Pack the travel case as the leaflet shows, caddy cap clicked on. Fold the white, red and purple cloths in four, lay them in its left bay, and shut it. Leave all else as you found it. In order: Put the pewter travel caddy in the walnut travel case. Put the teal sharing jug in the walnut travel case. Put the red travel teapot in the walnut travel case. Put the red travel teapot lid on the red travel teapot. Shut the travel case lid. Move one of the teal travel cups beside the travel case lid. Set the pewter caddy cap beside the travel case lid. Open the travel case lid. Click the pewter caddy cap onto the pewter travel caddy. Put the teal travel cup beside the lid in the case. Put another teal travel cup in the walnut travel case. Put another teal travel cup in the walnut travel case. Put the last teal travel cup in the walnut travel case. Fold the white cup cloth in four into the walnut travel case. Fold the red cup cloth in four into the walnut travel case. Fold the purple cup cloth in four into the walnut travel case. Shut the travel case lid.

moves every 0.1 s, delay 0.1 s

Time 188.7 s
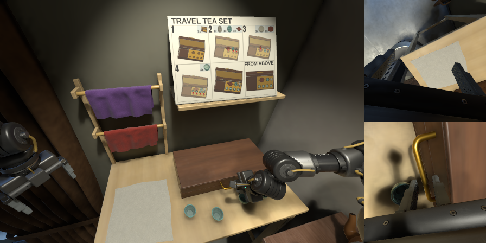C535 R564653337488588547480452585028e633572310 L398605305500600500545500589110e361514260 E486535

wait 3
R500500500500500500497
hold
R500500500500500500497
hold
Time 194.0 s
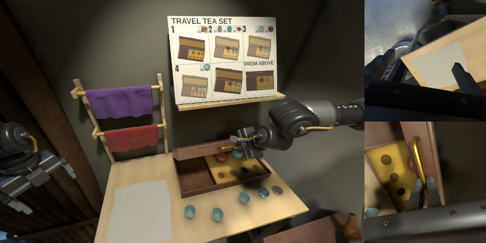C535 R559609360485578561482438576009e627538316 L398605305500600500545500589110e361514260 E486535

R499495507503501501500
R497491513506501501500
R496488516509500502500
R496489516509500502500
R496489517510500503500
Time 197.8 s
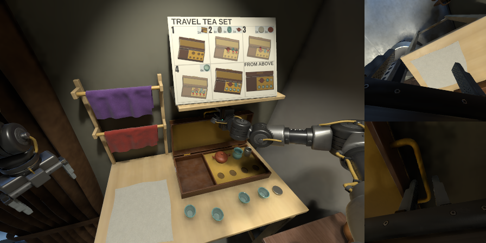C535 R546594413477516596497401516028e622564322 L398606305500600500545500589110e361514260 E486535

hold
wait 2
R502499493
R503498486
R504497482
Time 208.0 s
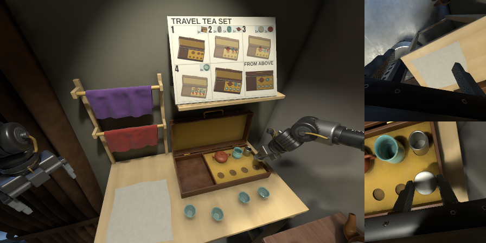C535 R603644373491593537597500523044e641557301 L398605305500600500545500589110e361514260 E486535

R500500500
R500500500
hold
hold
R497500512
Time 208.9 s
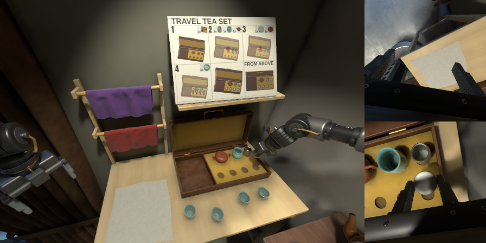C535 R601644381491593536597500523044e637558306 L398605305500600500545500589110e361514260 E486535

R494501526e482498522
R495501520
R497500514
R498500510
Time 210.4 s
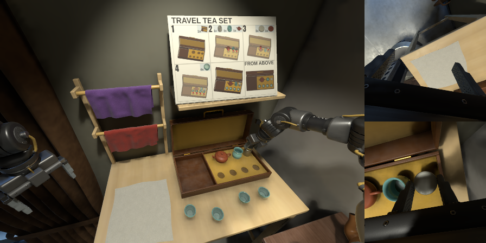C535 R599645394491593536597500523044e628558317 L398605305500600500545500589110e362514260 E486535

hold
R499502499
R499504498
R499504498
R500504499
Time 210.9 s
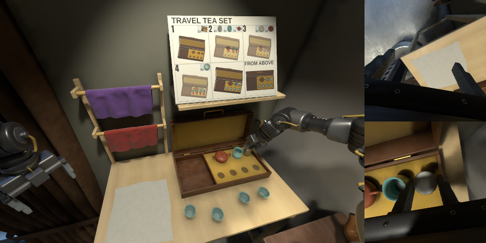C535 R598646394491593536597500523044e628558317 L398605305500600500545500589110e362514260 E486535

R500504499
R500504499
R500504500
R500503500
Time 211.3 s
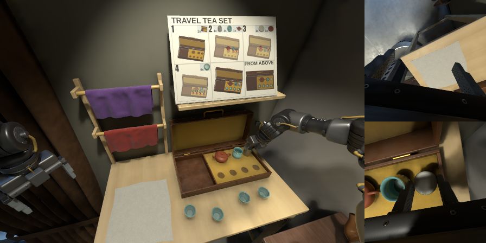C535 R598647394491593536597500523044e628559317 L398605305500600500545500589110e361514260 E486535

R500502500
hold
hold
hold
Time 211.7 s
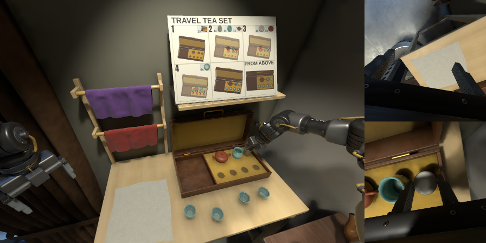C535 R598649394491593537597500523044e628559317 L398605305500600500545500589110e362514260 E486535

R500500500
R500501500
R500502500
R500503500
R500504500
R500505500
R500506500
hold
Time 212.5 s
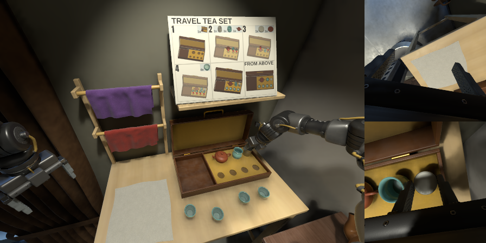C535 R598649394491592537597500523044e628560318 L398605305500600500545500589110e362514261 E486535

hold
R500508500499500500490
hold
R500509499
R500509500
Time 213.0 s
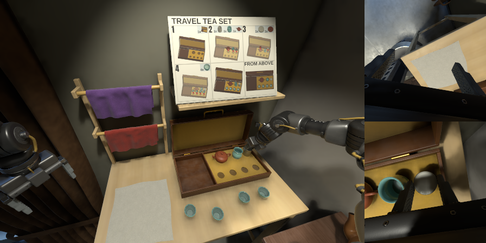C535 R598649394492592537597500523044e628560318 L398605305500600500545500589110e362514261 E486535

hold
R500510500
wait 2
R500507500
R500505500
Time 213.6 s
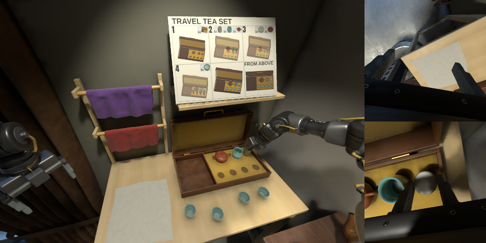C535 R599649395492592538597500523043e628560318 L398605305500600500545500589110e362514261 E486535

R500502500
R500500500
R500499500
R500498499
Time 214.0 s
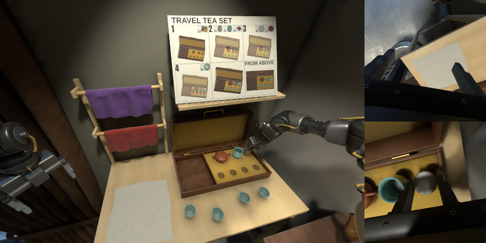C535 R598649394492593537597500523043e628560317 L398605305500600500545500589110e361514260 E486535

hold
R500497500
hold
hold
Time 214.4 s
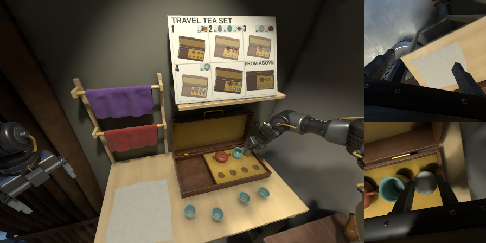C535 R598648394491593536597500523043e628559317 L398605305500600500545500589110e361514260 E486535

hold
R500501500
R500502499
R500502499
R500502500
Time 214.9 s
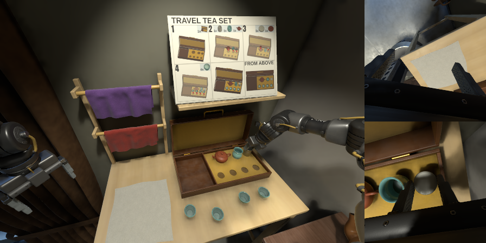C535 R598649394491593536597500523043e628559317 L398605305500600500545500589110e361514260 E486535

R500502500
R500502500
hold
hold
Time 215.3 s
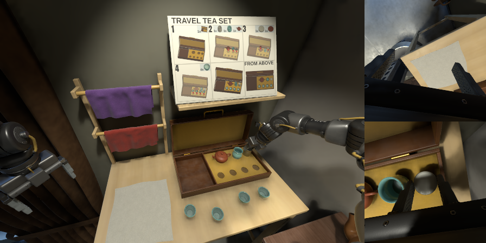C535 R598649394491593537597500523043e628560317 L398605305500600500545500589110e362514260 E486535

R500504500
R500505500
R500506500
R500508500
R500509500
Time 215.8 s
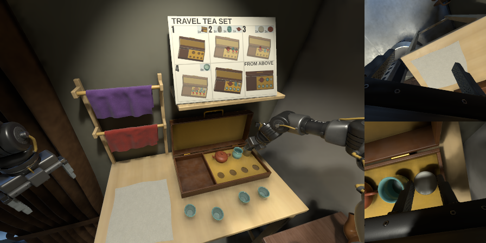C535 R598649394492592537597500523043e628560318 L398605305500600500545500589110e362514261 E486535

R500510500
R500512500
R500513500
hold
hold
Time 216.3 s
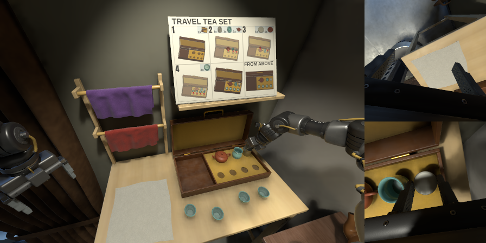C535 R599649395492592538597499523043e628560318 L398605305500600500545500589110e362514261 E486535

R500513500498494500500
R500512499497488499500
R499512499497485499500
R499511498497485498500
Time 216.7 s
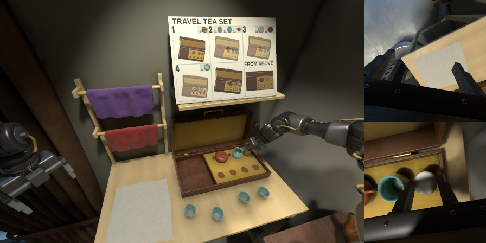C535 R598649395489592537595499530043e629560318 L398605305500600500545500589110e362514261 E486535

R499511498497485498500
R500510497496485498500e493499508
R500510497496485498500e492497508
R500509497497484498500
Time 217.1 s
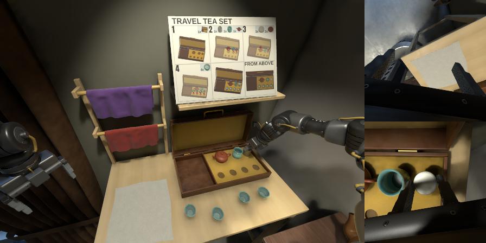C535 R598649395483593533588498548043e628560318 L398605305500600500545500589110e362514261 E486535

R499508496497485498500
R500508496497485498500
R500508496497485498500
R499507495497484498500
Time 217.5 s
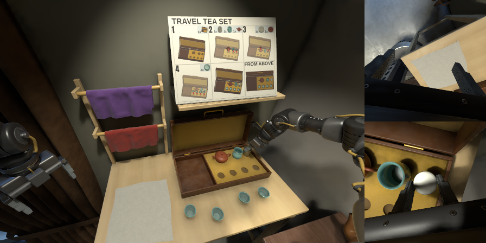C535 R598649394479594528576498565043e626558320 L398605305500600500545500589110e362514261 E486535

R499507495497485498500
R499506495497485498500
R499506495497485498500
R499505495497484498500
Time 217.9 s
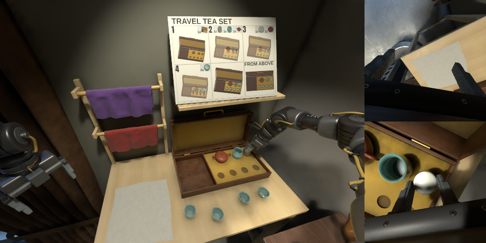C535 R597649394476595522562497579043e623558322 L398605305500600500545500589110e362514260 E486535

R499505496497485499500
R499504496497485499500
R498504496497485498500
R498503495497485498500
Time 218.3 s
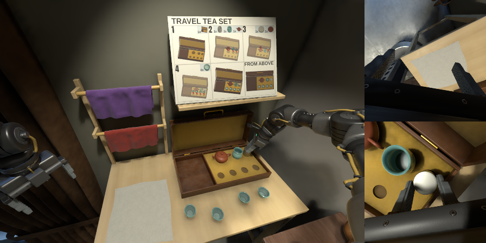C535 R597649393474595516544497590043e620557325 L398605305500600500545500589110e362514260 E486535

R499503495497485499500
R499502495497484499500
R499502494497484499500
R499501494497486499500
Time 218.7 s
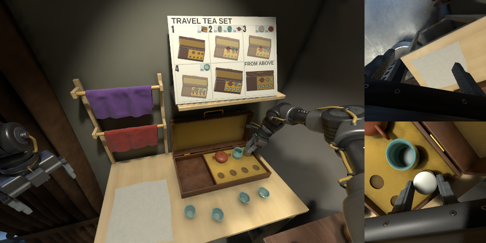C535 R597649393474596510525497597043e615556327 L398605305500600500545500589110e361514260 E486535

R499501494497491499500
hold
hold
hold
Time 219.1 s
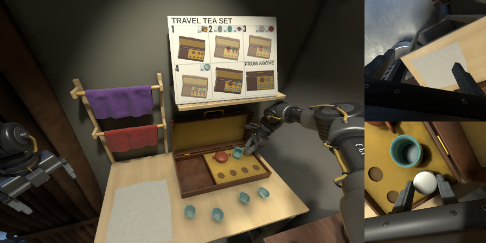C535 R597649392474597506512497599043e613555329 L398605305500600500545500589110e361514260 E486535

R499501494497499500510
hold
hold
hold
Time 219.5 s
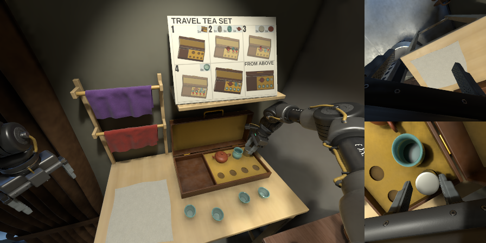C535 R597650391475597505512498599054e612555330 L398605305500600500545500589110e361514260 E486535

hold
R500501500
hold
hold
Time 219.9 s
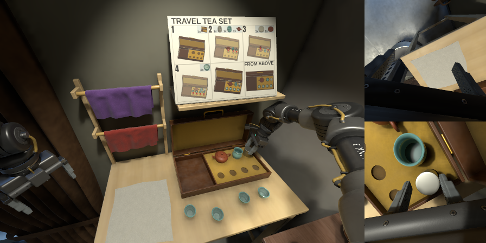C535 R597650391474597503511500599054e612556330 L398605305500600500545500589110e361514260 E486535

hold
R500495497
R501491494
R502489493
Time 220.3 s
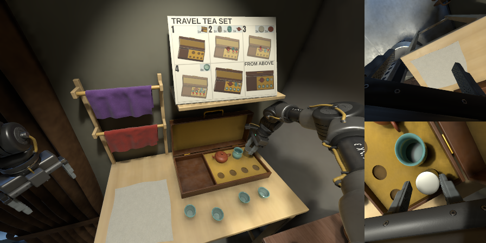C535 R597648391475597503511500599053e612555330 L398605305500600500545500589110e362514260 E486535

R503489490
R504488482
R506489475
R504492481
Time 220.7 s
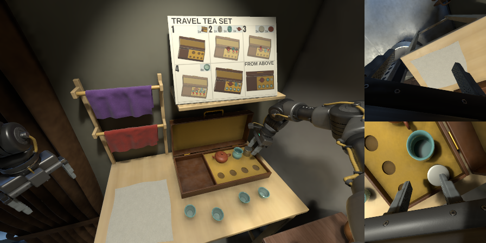C535 R599644385475597503512500599053e618551326 L398605305500600500545500589110e362514260 E486535

hold
R500500499
hold
hold
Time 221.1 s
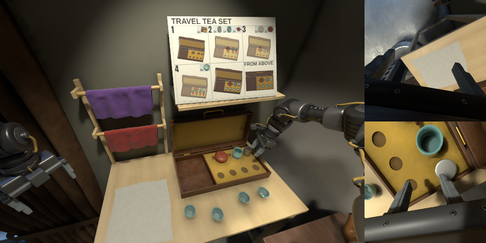C535 R599643382474597503511500599053e623550322 L398605305500600500545500589110e361514260 E486535

R500500499
R501500498500501500513
R500500494500506500500
R499500490499511500500
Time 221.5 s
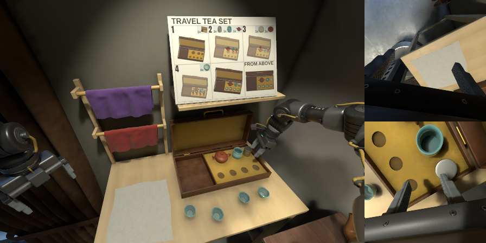C535 R599643381475597504513500599063e623550322 L398605305500600500545500589110e361514260 E486535

R499500488499514500500
R499500487500514500500
R500500487500514500500
R499500487499514500500
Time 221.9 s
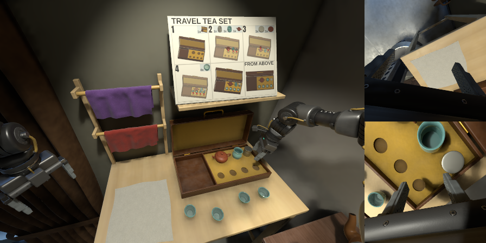C535 R599643376476597508531500595066e629551316 L398605305500600500545500589110e361514260 E486535

R499501488499515499500
R499501488499514499500
R500500487500514500500
R499500487500514500500
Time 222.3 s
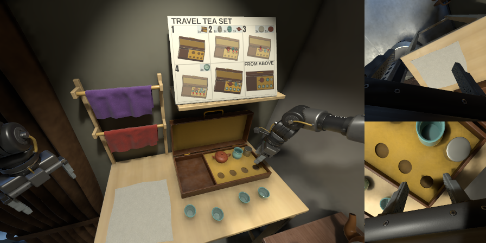C535 R599643371479597511550501587066e634552311 L398605305500600500545500589110e362514260 E486535

R500500486500514500500
R500500487499514500500
R500500487499514499500
R499501487499514499500
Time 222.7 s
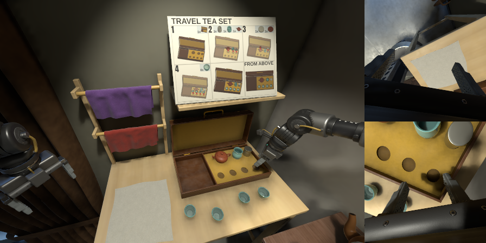C535 R599643366482597515567501575066e638553306 L398605305500600500545500589110e361514260 E486535

R499501487499514500500
R499501487500514500500
R500500487500514500500
R500500487499514499500
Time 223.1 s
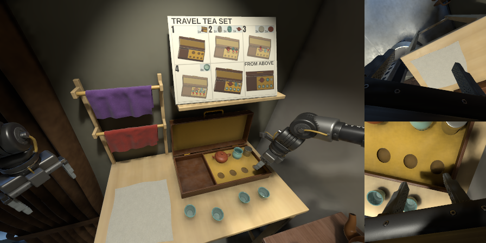C535 R598644360486597518580501560066e641554302 L398605305500600500545500589110e361514260 E486535

R500500487499514499500
R500501487499514499500
R499501486500514500500
R499500486500514500500
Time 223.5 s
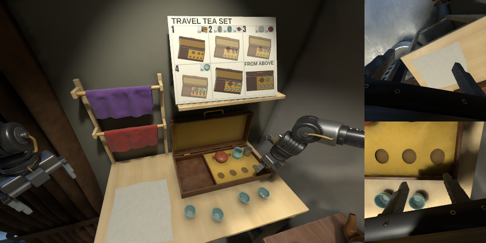C535 R599644355491598519591500542066e642554299 L398605305500600500545500589110e362514260 E486535

R500500486499514500500
R500501486499513500500
R498505479499509499500
R496510470498504499500
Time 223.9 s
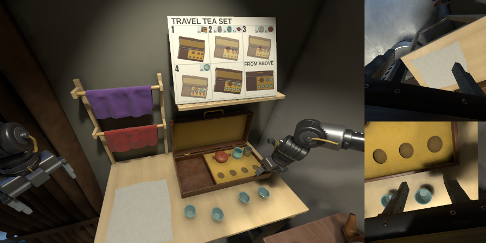C535 R598644349494598520597500524066e644555297 L398605305500600500545500589110e361514260 E486535

R495512466497500499500
R496512467
R498512477498500500500
R500512488
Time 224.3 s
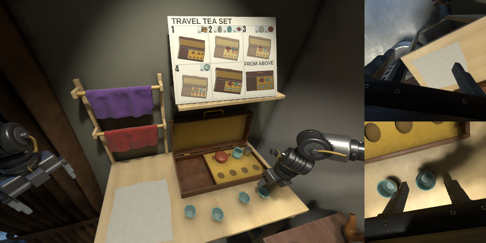C535 R597649336496598518597500523066e646557293 L398605305500600500545500589110e361514260 E486535

R501513494
R501512495e500500501
R501507496
hold
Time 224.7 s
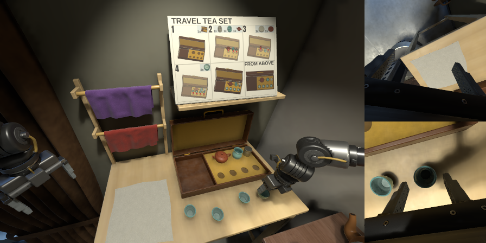C535 R597654333496599516597500523066e646558293 L398605305500600500545500589110e361514260 E486535

hold
R500500500
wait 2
R503491512502500500492
R507482523504500501500
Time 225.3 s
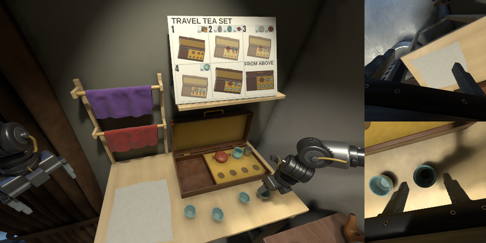C535 R597654333496599517597500523066e646557293 L398605305500600500545500589110e361514260 E486535

R509478530505500501500
R509480530505500501500
R506486536505500501500
R502493541505500501500
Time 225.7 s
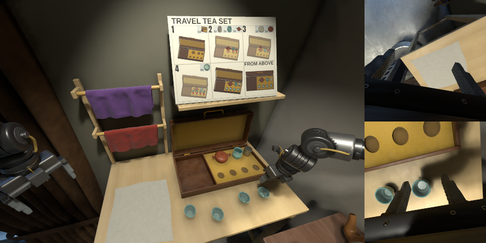C535 R600646344495597523597500523058e647556291 L398605305500600500545500589110e361514260 E486535

R500497544505500501500
R501497544505500501500
R502497543505500501500e488497520
R501497544505500501500e486496521
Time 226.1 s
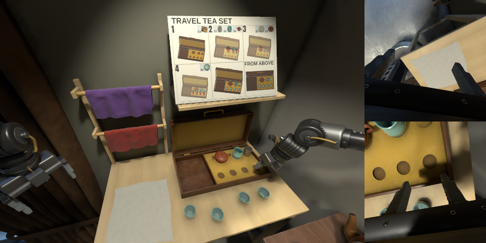C535 R601644361493595529597500523058e643555298 L398605305500600500545500589110e362514260 E486535

R501497545506500501500e486497521
R500497543505500501500
R498500536
R496504529502500500500
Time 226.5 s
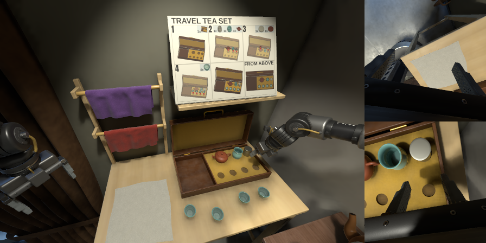C535 R601643379491593535597501523058e637554307 L398605305500600500545500589110e361514260 E486535

R495506525
R495505522
R496503514
R498501506
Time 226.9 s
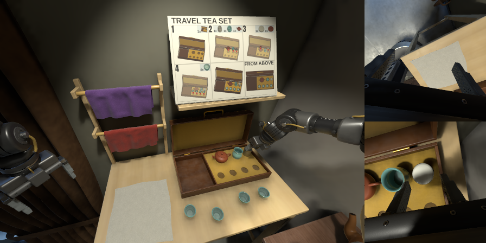C535 R599645390491593536597500523058e631555315 L398605305500600500545500589110e361514260 E486535

hold
hold
hold
R499503501
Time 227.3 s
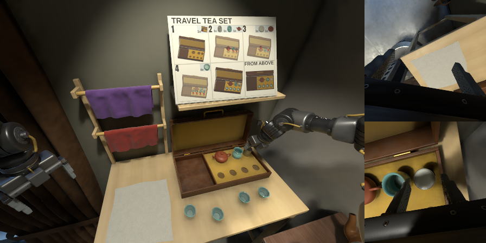C535 R599645392491593537597500523058e629555316 L398605305500600500545500589110e361514260 E486535

R499505502
R499507502
R499506502
R498506502
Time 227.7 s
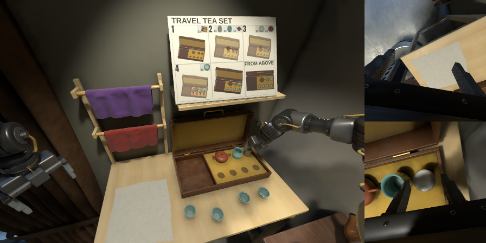C535 R599647392491593537597500523058e629556316 L398605305500600500545500589110e362514260 E486535

R498505502
R499504501
hold
hold
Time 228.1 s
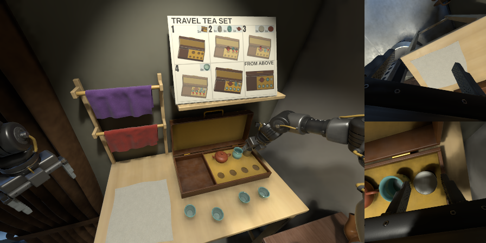C535 R598649393491593537597500523058e628557317 L398605305500600500545500589110e361514260 E486535

hold
R500499499500500500460
R500500500500500500460
R500500500500500500460
R500500500500500500460
